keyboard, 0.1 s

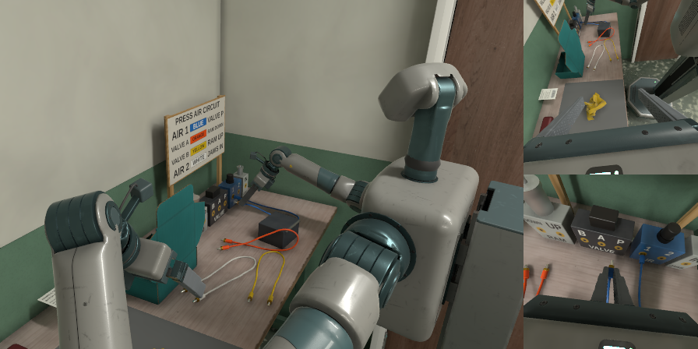R -38 768 1527, -53 84 16, 30 1 95, 12. L -150 463 605, 20 77 61, 95 0 -31, 128. Base. Camera 1649, 2 39 92, 100 -5 0

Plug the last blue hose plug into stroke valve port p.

R> a7 f4 w4 e1 x12
